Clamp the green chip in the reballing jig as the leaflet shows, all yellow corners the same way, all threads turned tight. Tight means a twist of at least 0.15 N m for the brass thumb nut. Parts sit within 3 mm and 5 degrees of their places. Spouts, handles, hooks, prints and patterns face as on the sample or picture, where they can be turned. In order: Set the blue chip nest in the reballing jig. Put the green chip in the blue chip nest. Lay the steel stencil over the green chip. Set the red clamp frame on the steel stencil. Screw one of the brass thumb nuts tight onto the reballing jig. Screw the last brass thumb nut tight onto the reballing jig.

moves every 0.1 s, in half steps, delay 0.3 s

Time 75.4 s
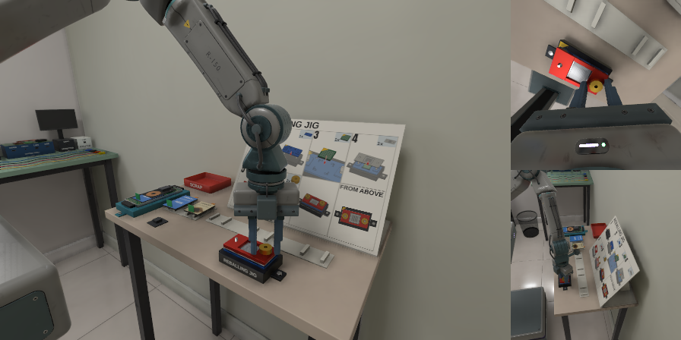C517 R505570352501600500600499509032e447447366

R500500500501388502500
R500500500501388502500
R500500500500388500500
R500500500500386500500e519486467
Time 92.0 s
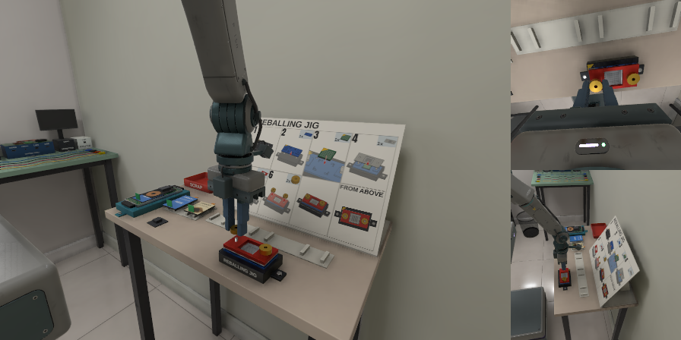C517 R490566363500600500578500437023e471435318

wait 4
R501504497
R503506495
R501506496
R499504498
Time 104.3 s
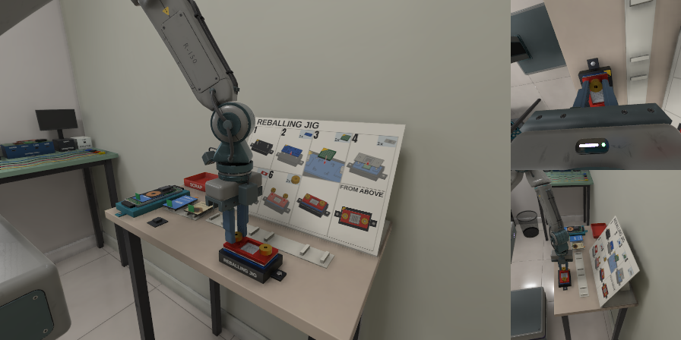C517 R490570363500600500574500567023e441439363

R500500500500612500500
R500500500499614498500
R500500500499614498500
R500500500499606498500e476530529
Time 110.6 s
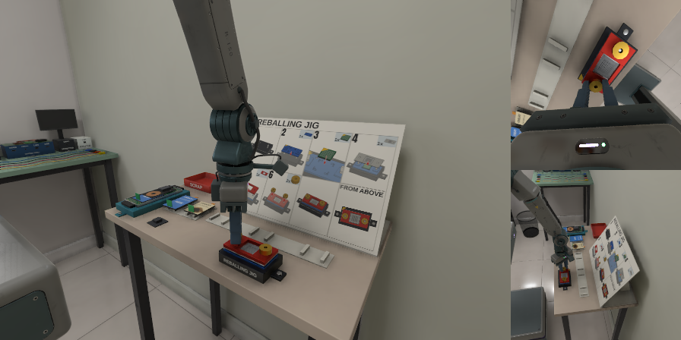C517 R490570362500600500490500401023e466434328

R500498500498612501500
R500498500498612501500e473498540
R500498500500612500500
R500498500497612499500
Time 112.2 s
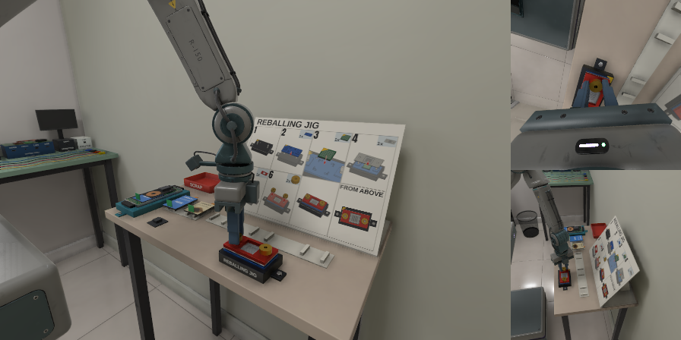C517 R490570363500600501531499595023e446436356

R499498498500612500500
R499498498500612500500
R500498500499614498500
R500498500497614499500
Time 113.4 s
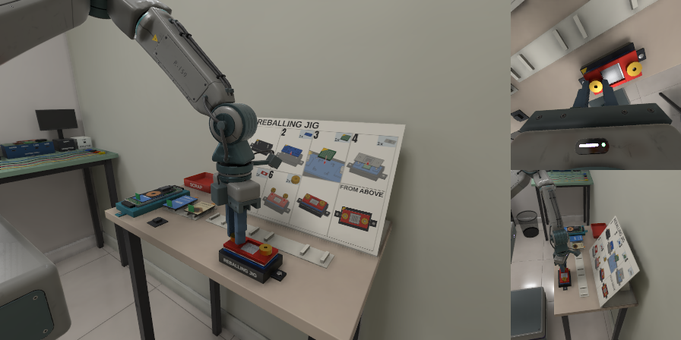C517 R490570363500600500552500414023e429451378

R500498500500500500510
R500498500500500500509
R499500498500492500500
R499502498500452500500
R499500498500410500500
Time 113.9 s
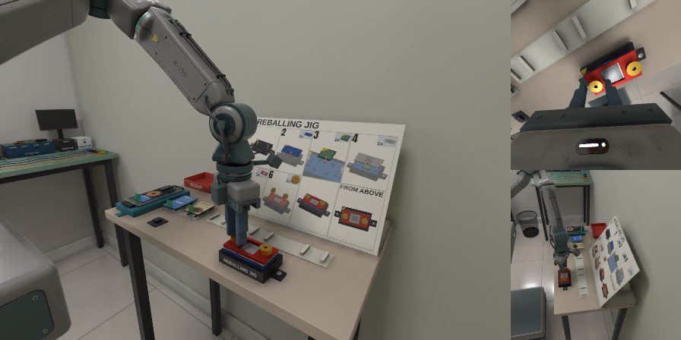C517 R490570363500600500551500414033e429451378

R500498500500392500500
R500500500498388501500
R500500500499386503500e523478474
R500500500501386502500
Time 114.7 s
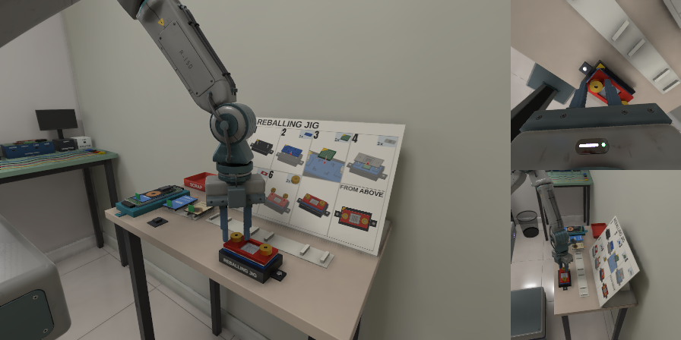C517 R490570363500600500597500525032e436443369

R500500500501386502500
R500500500501386502500
R502498499500388500500
R500498500500388500500
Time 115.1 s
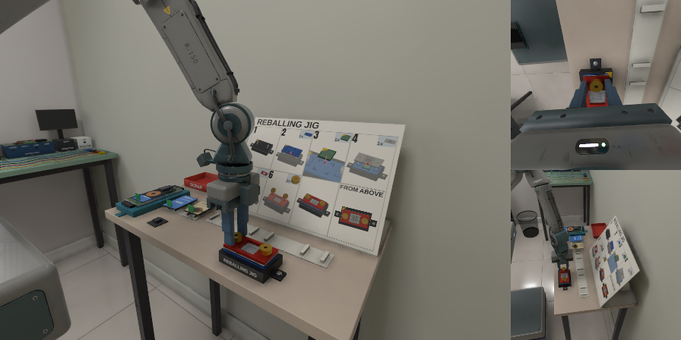C517 R490570363500600500547500588032e442438361

R498500501501388502500
R500500500501388502500
R502500499500388500500
R500500500500386500500
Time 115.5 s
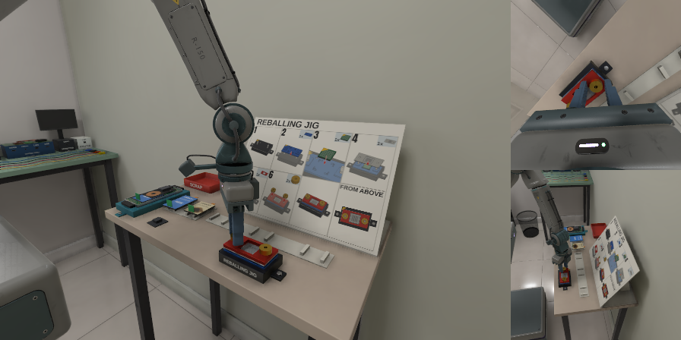C517 R490570363500600500465500594032e448435353

R500500500500386500500
R500498500501388502500e520496471
R500498500501388502500
R500500500500388500500
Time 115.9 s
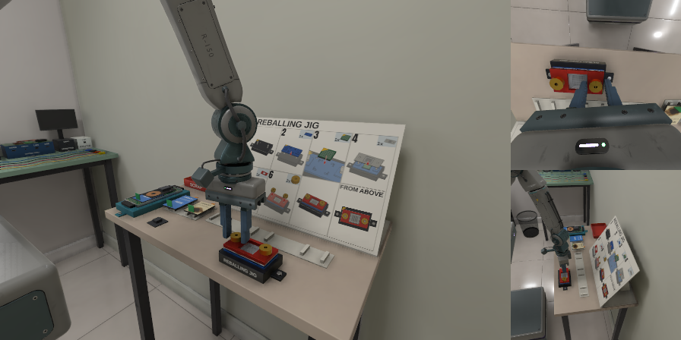C517 R490570363500600500407500537032e454433346

R500500500502388499500
R500500500500388500500
R499500498500388500500
R500500500501388502500
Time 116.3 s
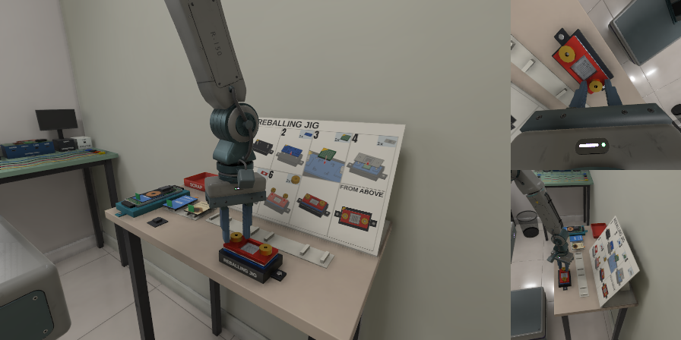C517 R490570363500600500411500455032e458433339

R500500500501388502500
R500500500500388500500e520504471
R498500501502388499500
R500500500502396499500
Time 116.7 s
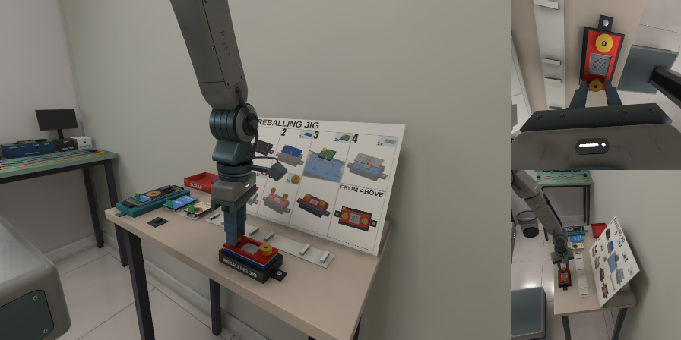C517 R490570362500600500473500404032e464433332

R501500497500434500500
R500500500
hold
R500500500500502500484
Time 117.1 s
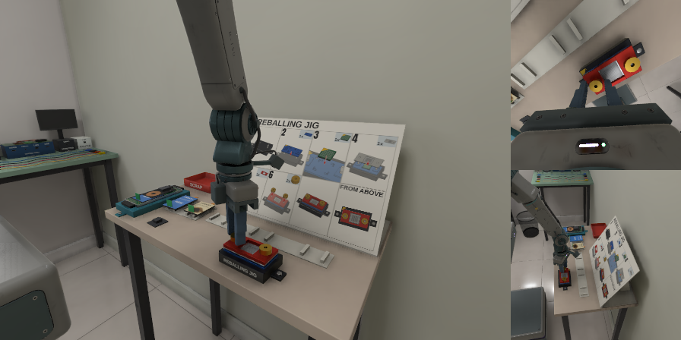C517 R490570362500600500548500412032e469435325

hold
hold
hold
R500500500500500500492
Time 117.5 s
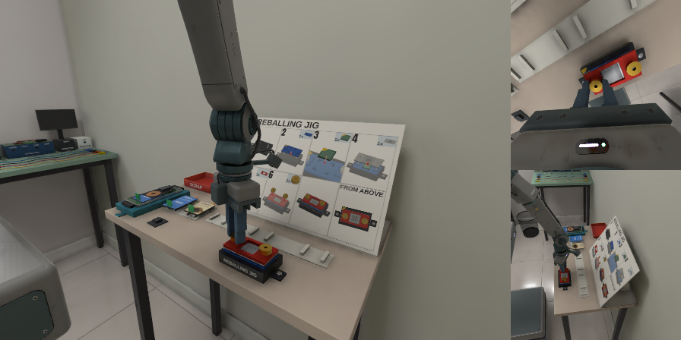C517 R490570362500600500552500414023e469435324

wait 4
R500502500
hold
hold
R500502500500546500500
R500502500500592500500
R500502500500612500500
R500502500500612500500e473494540
R500502500500612500500
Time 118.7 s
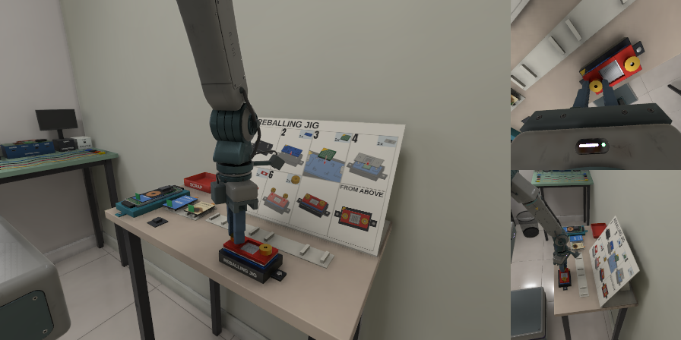C517 R490570362500600500531500405023e469435325

R500502500500612500500
R500502500498612501500
R500502500498612501500
R500502500498612501500
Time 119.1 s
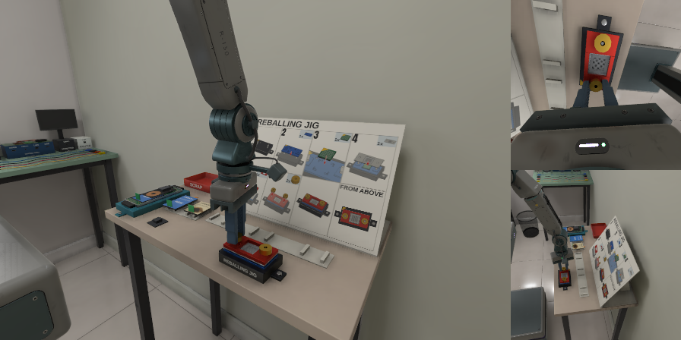C517 R490570363500600500451500413023e463433332

R500502500500612500500
R500502500500612500500
R499502498498612501500
R499502498498612501500
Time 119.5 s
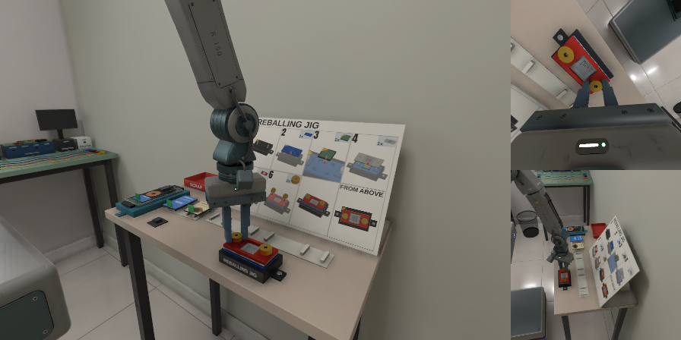C517 R490570363500600500403500477023e459433339

R499502498498612501500
R499502498497612499500e472508543
R499502498497612499500
R499502498500612500500
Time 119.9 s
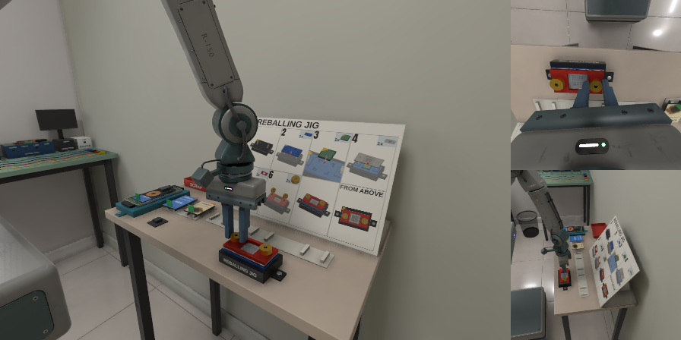C517 R490570363500600501418500557023e454433345

R499502498500610500500
R499502498500610500500e468516544
R499502498497612499500
R499502498497612499500
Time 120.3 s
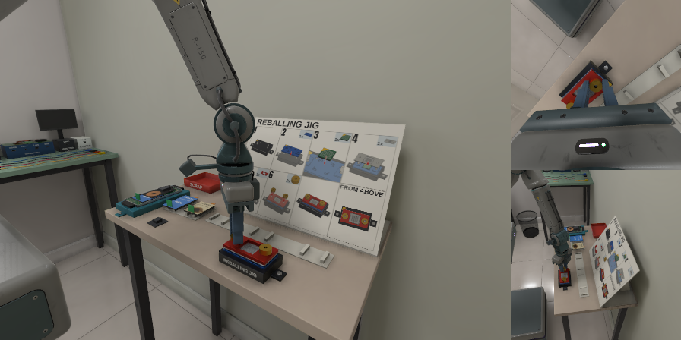C517 R490570363500600501487499599023e449435353

R499502498500612500500
R499502498500612500500
R499502498500612500500
R499502498497612499500
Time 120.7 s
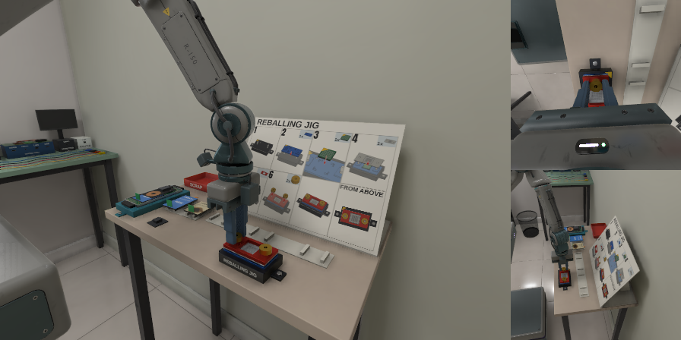C517 R490570363500600500564500577023e442438362

R499502498497612499500
R499502498500612500500
R499502498500610500500
R499500498499598498500
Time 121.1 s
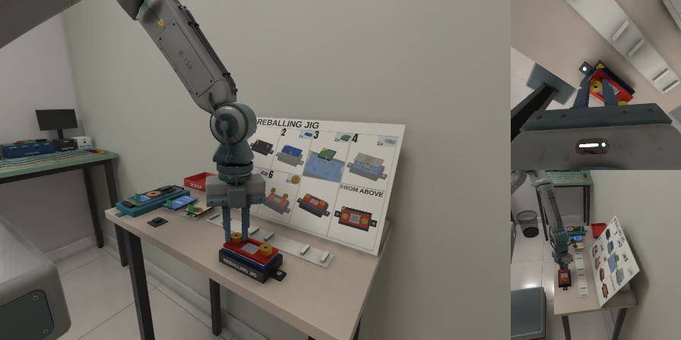C517 R490570363500600500600500504023e436443369

R500500500497586499500
R500500500498574501500
R500500500500562500500e485520519
R499500498499552498500
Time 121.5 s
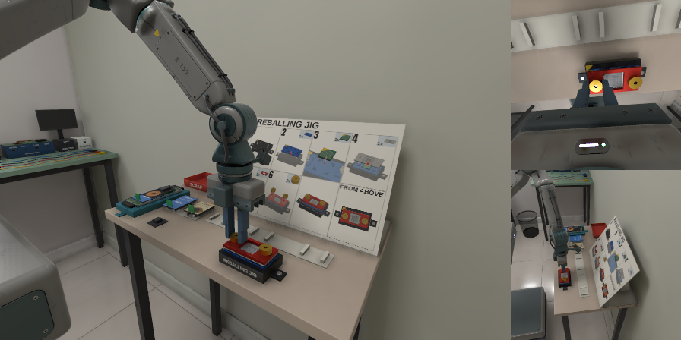C517 R490570363500600501575500434023e431448375

R499500498499542498500
R500502500500524500500
hold
R500502500500502500500
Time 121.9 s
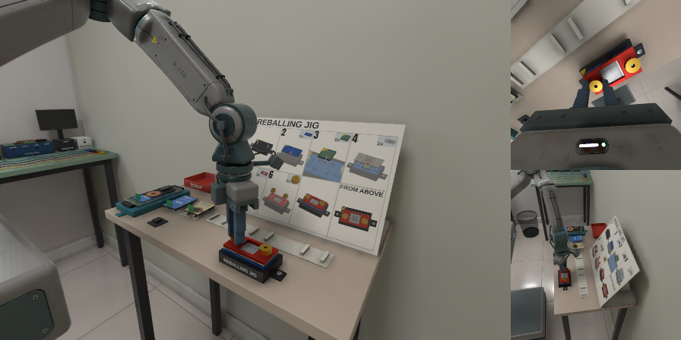C517 R490570363500600500541500409024e428452379

hold
R500502500500502500510
hold
hold
hold
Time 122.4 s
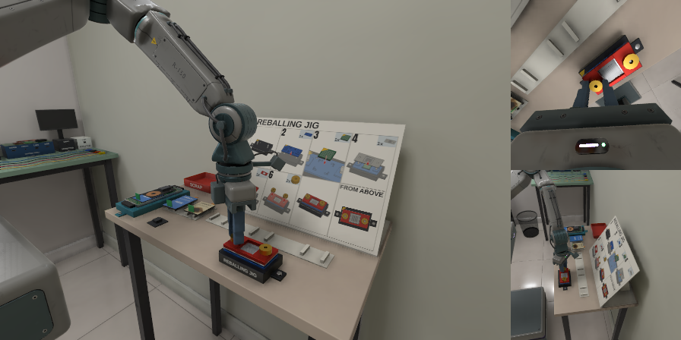C517 R490570363500600500535500406024e428452379

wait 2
R500488500
R499472498
R499454498501500497500
R497442499504500492540
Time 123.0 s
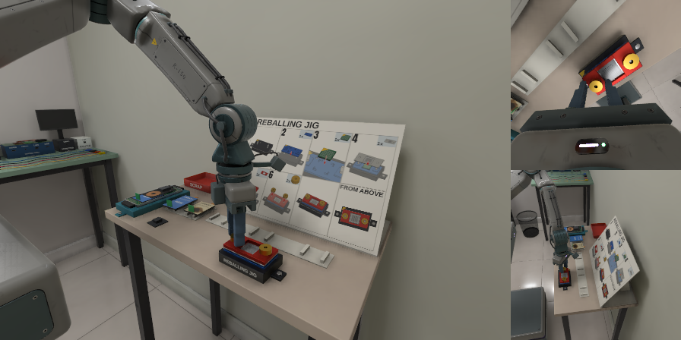C517 R490570363500600500534500406034e428452379

R495434497512500484540
R492428494518500477540
R489426491521500472536e450414423
R489428493520498471500e450418415
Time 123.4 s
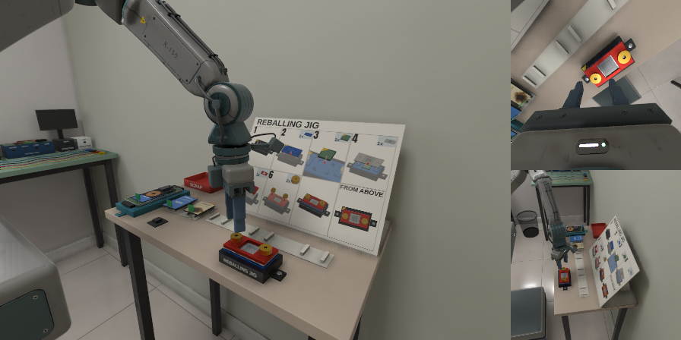C517 R490560363504600503534501406063e423446376

R492446494516500478500
R494466495510500486500
R499486498
hold
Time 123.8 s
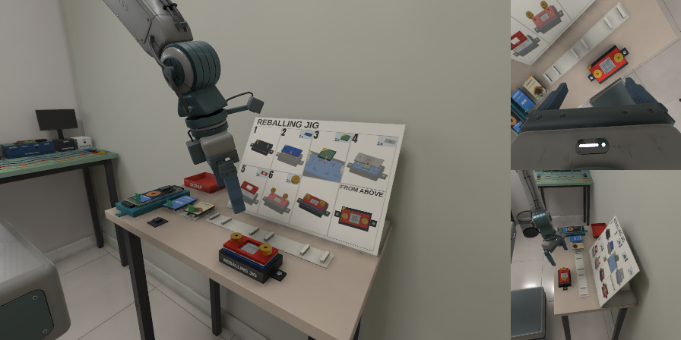C517 R487544361524596518536508407110e413428360

hold
hold
hold
hold
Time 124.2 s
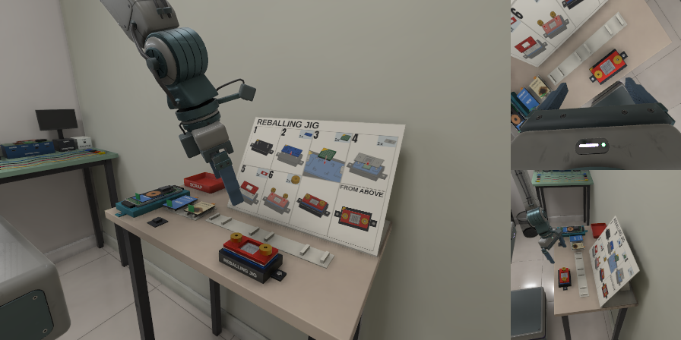C517 R487542361527594521536510407110e411423353

hold
hold
hold
hold
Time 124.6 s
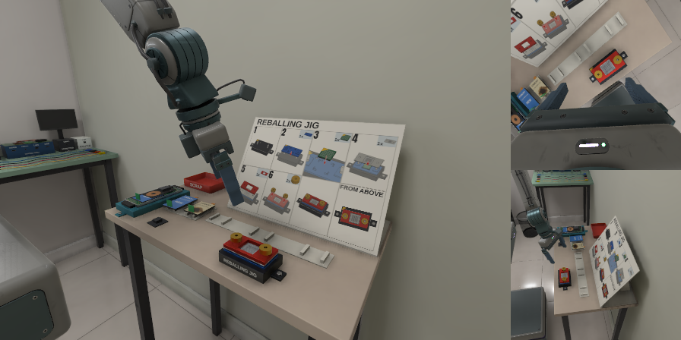C517 R487542361527594521536510407110e411423353

hold
hold
hold
hold
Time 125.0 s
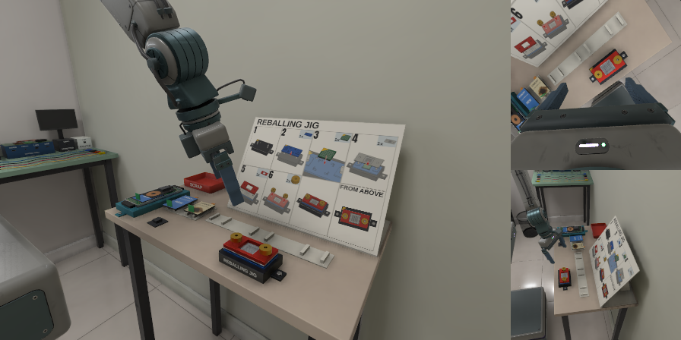C517 R487542361527594521536510407110e411423353

done
